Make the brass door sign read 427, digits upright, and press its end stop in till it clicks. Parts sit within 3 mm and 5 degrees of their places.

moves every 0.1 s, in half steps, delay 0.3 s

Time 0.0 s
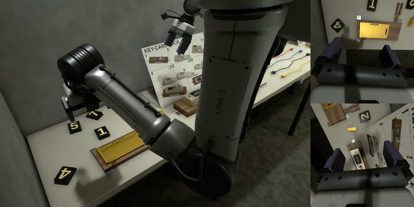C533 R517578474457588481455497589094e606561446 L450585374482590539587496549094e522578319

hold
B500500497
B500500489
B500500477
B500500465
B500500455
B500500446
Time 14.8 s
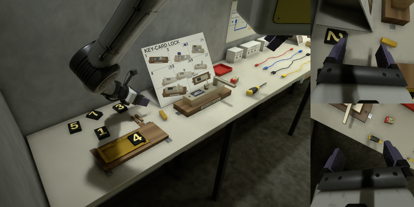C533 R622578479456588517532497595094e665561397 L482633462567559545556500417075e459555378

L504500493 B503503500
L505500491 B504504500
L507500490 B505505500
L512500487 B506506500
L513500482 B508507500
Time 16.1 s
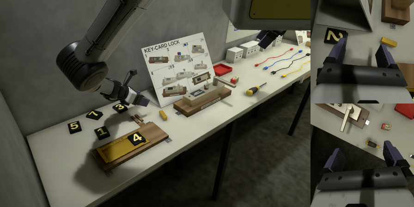C533 R616578488456588517532497595094e659561405 L482633462567559545556500417075e450554378

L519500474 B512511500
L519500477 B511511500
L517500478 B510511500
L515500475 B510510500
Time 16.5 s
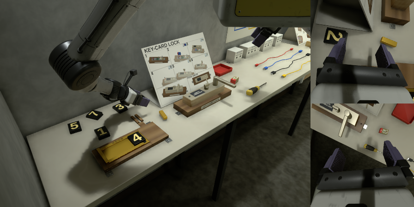C533 R612578493456588517531497595094e655561411 L482633462567559545556500417075e446553379

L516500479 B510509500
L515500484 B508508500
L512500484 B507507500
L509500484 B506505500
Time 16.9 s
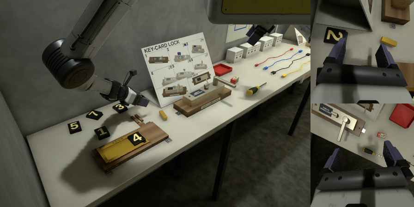C533 R608578499456588517531498595094e651561416 L481633462567559545556500417075e441552380

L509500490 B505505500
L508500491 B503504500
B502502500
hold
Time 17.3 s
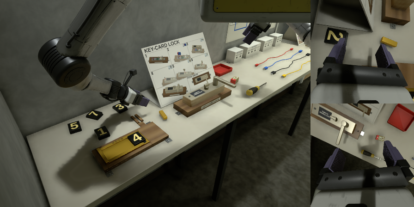C533 R605578502456588517531497595094e649561420 L481633462567559545556500417075e439552381

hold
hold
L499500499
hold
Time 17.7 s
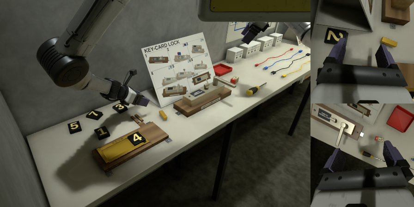C533 R605578504456588517532497595094e648561421 L482633462567559545556500417075e438552381

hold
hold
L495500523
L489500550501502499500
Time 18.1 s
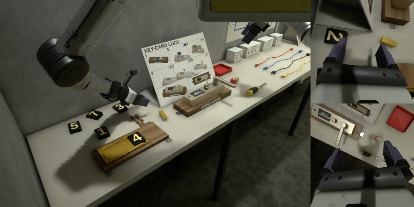C533 R605578503456588517532497595094e648561421 L481633462567559545556500417075e438552381

L485500578
L483500587501502499500
L485500576
L490500553
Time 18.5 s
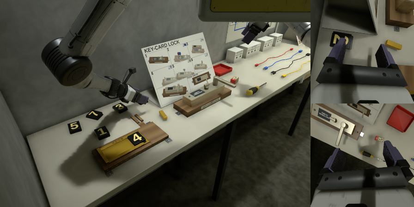C533 R604578503456588517532497595094e648561421 L480633469568558545556500417075e439553385

L493502526500500500500
hold
L500500500
hold
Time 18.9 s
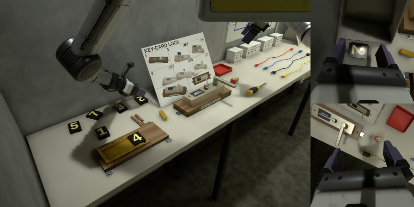C533 R604578504456588517532497595094e648561421 L477633484568557545555500416075e442556398

L500502500
L506514503
L513526507
L516534506
L512534505
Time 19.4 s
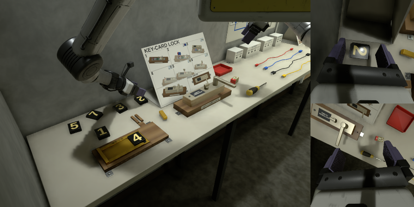C533 R604578504456588517532497595094e648561421 L477633484568557545555500416075e443557399

L503532503
L500526503
L500516500
hold
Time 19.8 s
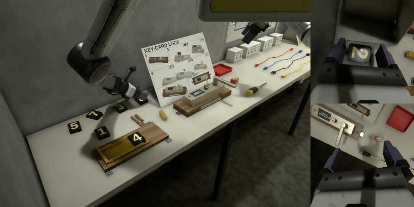C533 R605578504456588517532497595094e648561421 L479640485569557545555500416075e449561402

hold
L499500501500500500472
L500500500
hold
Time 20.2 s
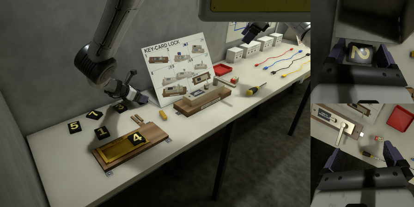C533 R605578503456588517532497595094e648561421 L480644486569557545555500416075e452563404

hold
hold
hold
hold
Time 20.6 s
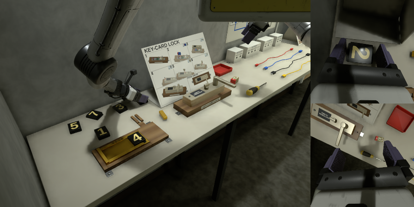C533 R604578504456588517532497595094e648561421 L480644486569557545555500416067e452563404

hold
L500474500
L501450496500498500500
L499452486499482501500
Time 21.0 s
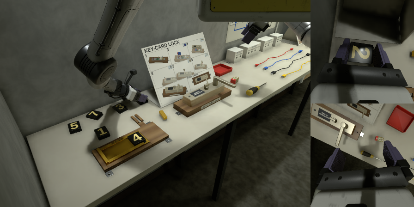C533 R604578503456588517532497595094e648561421 L480644486569557545555500416057e452563404

L503468479500464500500e465478438
L507482471501452499500
L504492469501446499500
L501496469500444500500
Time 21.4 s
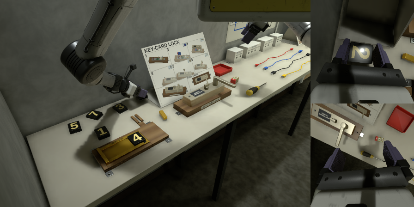C533 R604578504456588517531497595094e648561421 L480635484563558551563500422057e445559398

L503498467500444500500
L501498469501446499500e491488481
L501500466500446500500e509502473
L503502462500444500500e523514464
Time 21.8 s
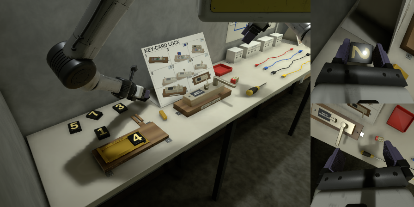C533 R605578503456588517532497595094e648561421 L481633477539558572588500453057e441555385

L503500462501444501500
L503500462500446503500
L503500462499446501500
L501498460500444500500
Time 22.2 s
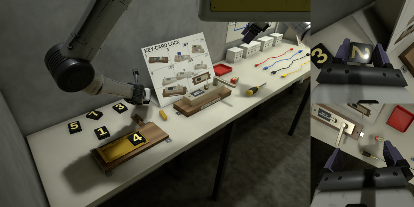C533 R604578503456588517532497595094e648561421 L481633469507557582600499493057e441555380

L501498457500444500500
L502498459501446501500
L502500459501446501500e578528468
L504500457500444500500e580526475
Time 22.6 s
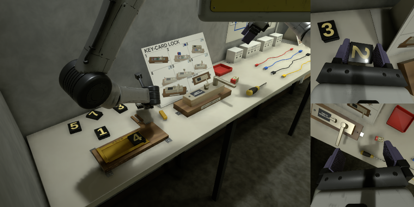C533 R604578504456588517532497595094e648561421 L481633460473558577594500534057e453561369

L504498457500444500500e581524480
L505500456499444501500e583520484
L505500456500446503500e580518489
L507498457501446501500e578514495
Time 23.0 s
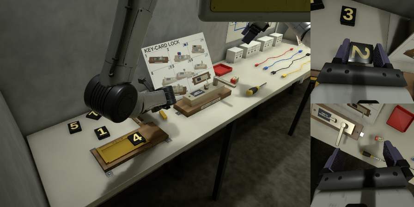C533 R604578503456588517532497595094e648561421 L482633451444558559573500569057e470567361

L508500456500444500500e575512498
L509500454500444500500e574510502
L509500454500446500500e570508504
L509498454499446501500e565506509
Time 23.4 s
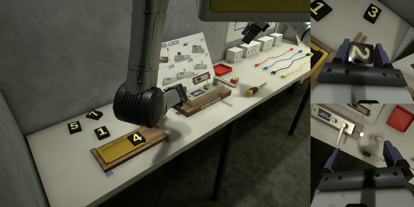C533 R604578503456588517532497595094e648561421 L483633441425558532539500592057e487571358

L509498454499444501500e560504512
L512498454500444500500
L512500454500446500500
L514500453500446500500e540500515
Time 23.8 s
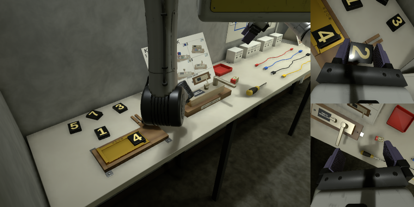C533 R604578503456588517532497595094e648561421 L485633430418557498498500600057e502573359

L514502456500448500500e526502516
L510508466500456500500e511504515
L507514474499468501500e496506516
L504520487499484501500e493504513
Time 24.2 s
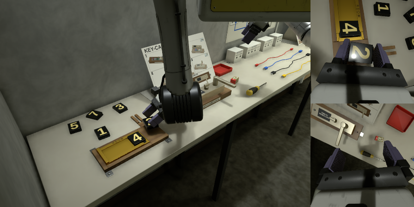C533 R605578504456588517532497595094e648561421 L488633420426558466458500591057e513573361

L501522496e496504510
L500514500
L500504500501500499500
hold
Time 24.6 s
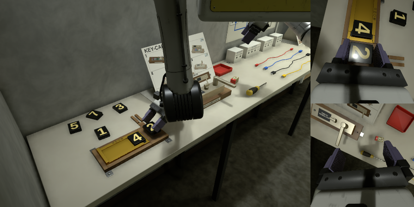C533 R604578504456588517532497595094e648561421 L490636415434557451441500581057e514574365

L500500500
L497502500
L488508492
L478512483
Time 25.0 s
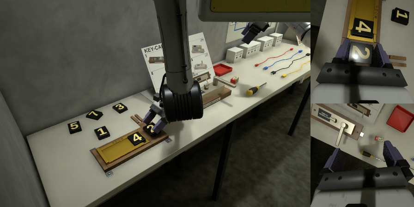C533 R604578503456588517532497595094e648561421 L490637415434558452441500581057e514574365

L468508476
L462502473
L462500470
L462500470e473494476
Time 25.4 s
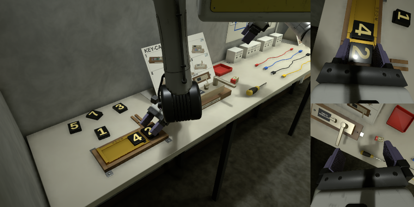C533 R605578503456588517532497595094e648561421 L486639413434557452441500581057e513574364

L464500475e476494478
L468498479499500501515e494494483
L482498487e505496491
hold
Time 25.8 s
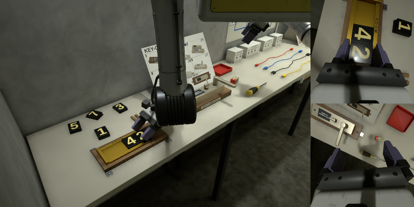C533 R605578503456588517532497595094e648561421 L478639407434558452441500581057e508572359

L500500500
hold
hold
hold
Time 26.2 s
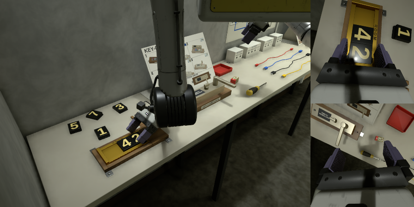C533 R604578504456588517532497595094e648561421 L475639404434557451441500581070e508571356

hold
L497474503
L492452509500502500500
L473458524500514500500e495496490
L452476540500528500496e482500499
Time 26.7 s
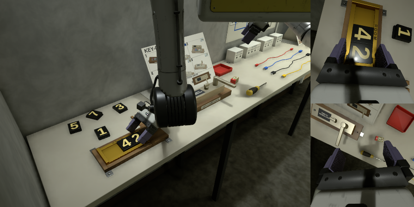C533 R604578504456588517532497595094e648561421 L475639405434557451441500581072e508572357

L440492554500534500500e458504507
L435500559500536500494e440506513
L433504564500538500500e434504516
L435504562500538500497e435500514
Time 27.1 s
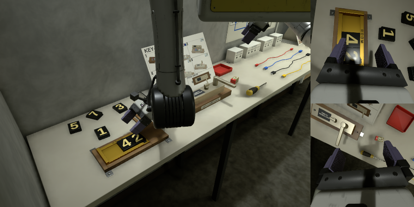C533 R605578503456588517532497595094e648561421 L468631411428557461453500588072e506571355

L436504561501538501500e434498513
L436506561500538500500e433496514
L436504561500538500500e431492516
L438504562501538499500e433488517
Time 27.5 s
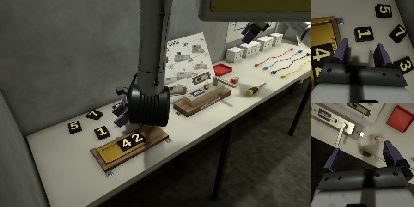C533 R605578504456588517532497595094e648561421 L453632425420557482479501598063e493572358

L439504561501538499500e434486518
L439504561500536500500e433486520
L439504561500536500500e433484523
L442504558501536499500e437480524
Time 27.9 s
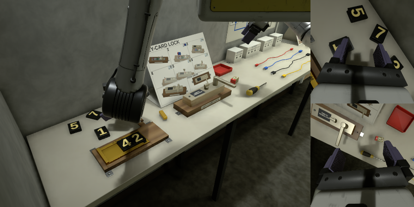C533 R604578504456588517532497595094e648561421 L441633436418557503504501600063e478570362

L454504544501530499500e450482519
L469502531500520500500
L485502516500510500500
L495500506
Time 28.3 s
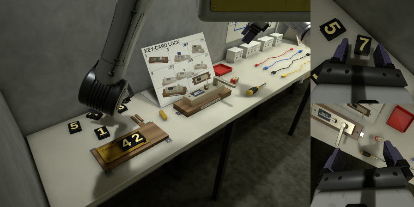C533 R604577504456588517532497595094e648561421 L427634451423557527533500594063e464567367

hold
hold
L492512500
L485526502
L486534503500498500500
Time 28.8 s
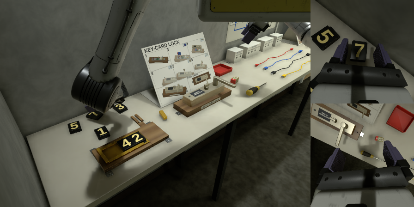C533 R604578503456588517532497595094e648561421 L423634454425557532540500592063e460565369

L490534502
L496532502
L499526499
L500514500
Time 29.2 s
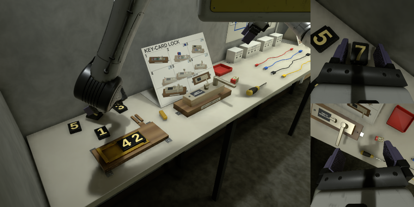C533 R604578503456588517532497595094e648561421 L421639454424557532539500592063e461567372

hold
L500500500
L500500500499500499476
hold
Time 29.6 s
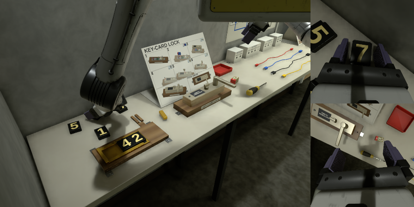C533 R605578503456588517532497595094e648561421 L420644454424557532539500592063e463568375

L499500499500500500500
hold
hold
hold
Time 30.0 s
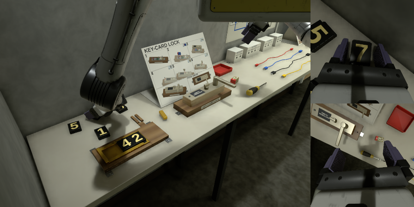C533 R604578503456588517532497595094e648561421 L420645455425558531539500592059e463568376

hold
hold
L503474500e485490486
L510450495
L536450481500508500500
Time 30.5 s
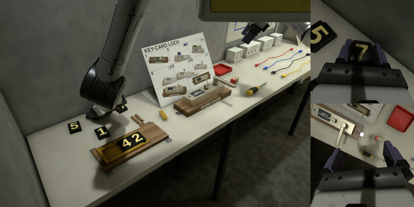C533 R604578504456588517532497595094e648561421 L420644454424557532539500592049e463568375

L569466466500516500500
L591484454500522500500e514484431
L598494452501522501500e517484437
L598498452501522501500e523486442
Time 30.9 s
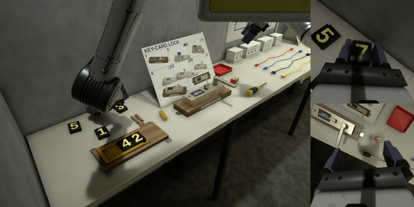C533 R604578504456588517531497595094e648561421 L426636452426558534542500591049e460565369

L600500450500522500500e526486445
L600500450500522500500e526486448
L598500449500522500500e528486452
L598498452500522500500e528484455
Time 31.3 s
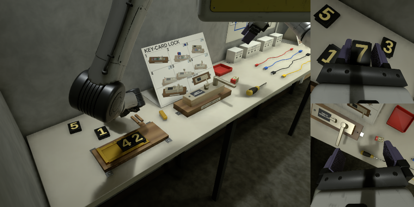C533 R604578504456588517531497595094e648561421 L447634441432557546557500582049e464562355

L598498452501522499500e527484459
L598500452501522499500e527486462
L596500452500522500500e524488468
L580508460500520500500
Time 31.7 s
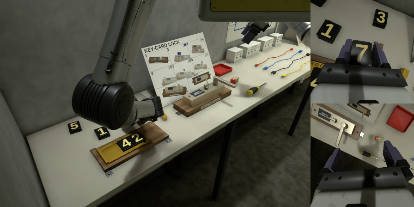C533 R604578503456588517532497595094e648561421 L469634430441558557569500572049e470559344

L560518471500514500500
L530522485500508500500
L511522494
L500514500
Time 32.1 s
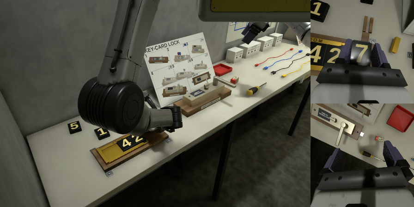C533 R605578503456588517532497595094e648561421 L488635421450557565580500561049e476557338

hold
hold
hold
L487508493
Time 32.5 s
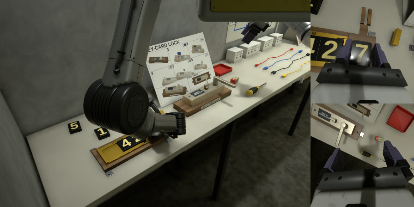C533 R604578504456588517532497595094e648561421 L490638419452557566581500559049e478558338

L475514485
L465510476
L462504470
L459502468
L459502471
